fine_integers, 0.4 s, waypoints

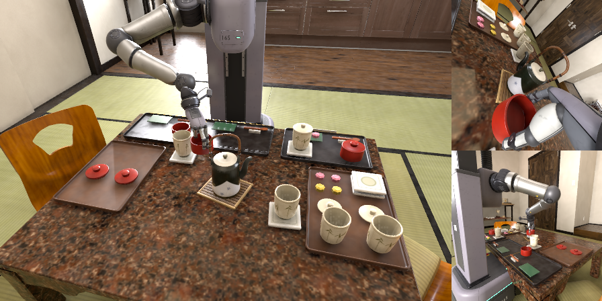R 390 -93 451, 0 -1 -100, 89 47 0, 75, tips 12 -3 104, 20 85 106, 5 83 105, -8 36 47. Base. Camera 1207 76 996, -81 -8 -58, -8 100 -3
39021,-9251,45051,16225,26856,-89,7466,1244,-348,10439,1987,8477,10575,516,8278,10527,-815,3586,4706,0,0,0

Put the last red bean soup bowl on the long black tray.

28313,4123,42256,9590,29927,-92,6002,1261,1756,10541,1907,7545,10782,532,7207,10517,-811,3512,4777,9,-9,6
